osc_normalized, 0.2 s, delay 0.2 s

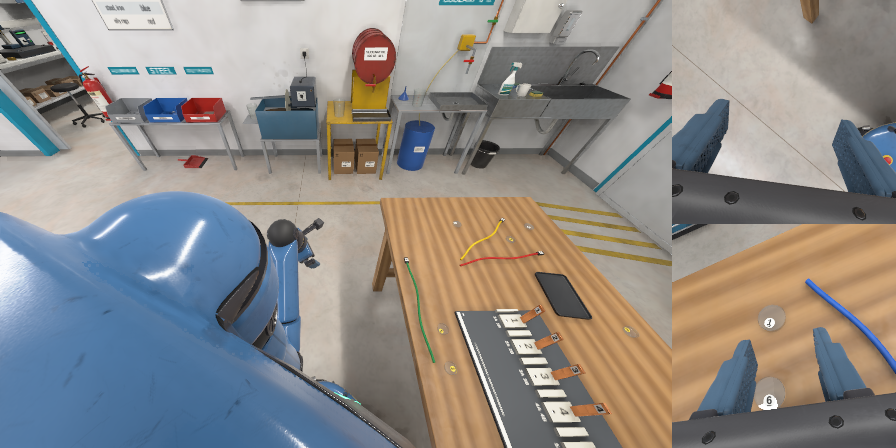R 541 -665 82, 31 -63 -71, -89 -45 0, 52. L 374 429 134, 42 12 -90, -32 -91 -27, 94. Base. Head 42 47. Camera 90 53 772, 51 45 -73, 66 -75 0

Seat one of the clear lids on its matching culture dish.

[0.116, -0.114, -0.096, 0.000, 0.000, 0.000, -0.11, 0.000, 0.000, 0.000, 0.000, 0.000, 0.000, -1.00, 0.000, 0.000, 0.000, 0.000, 0.000]
